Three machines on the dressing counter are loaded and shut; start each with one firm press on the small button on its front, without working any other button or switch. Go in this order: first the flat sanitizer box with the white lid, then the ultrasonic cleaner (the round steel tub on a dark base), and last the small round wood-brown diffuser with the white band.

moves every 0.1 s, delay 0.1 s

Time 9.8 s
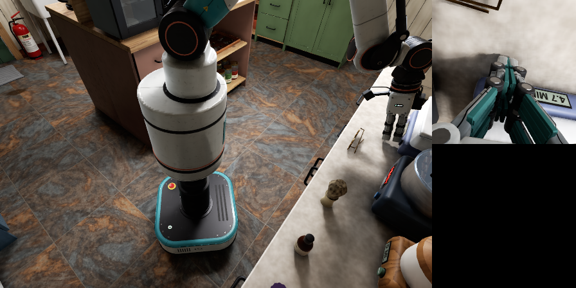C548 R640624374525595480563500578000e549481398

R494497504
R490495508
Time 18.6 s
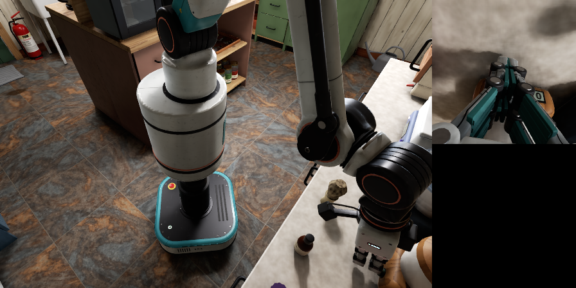C548 R579623284525595482558500581000e520479354

hold
hold
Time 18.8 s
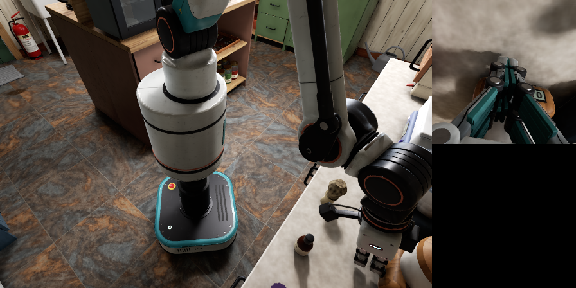C548 R579623283525595482558500581000e520479354

R494496505
R488493509
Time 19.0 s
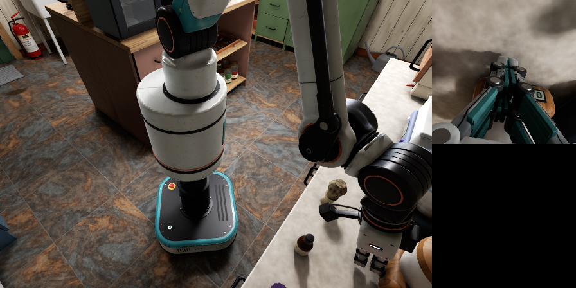C548 R579623283525595482558500581000e520479354

R487485509
R490476507
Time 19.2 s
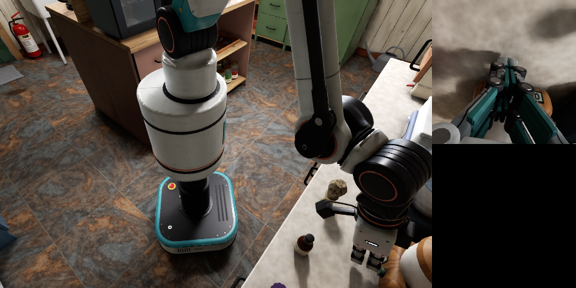C548 R577622285525595482558500581000e518477356

R493465506
R493455506499500500540
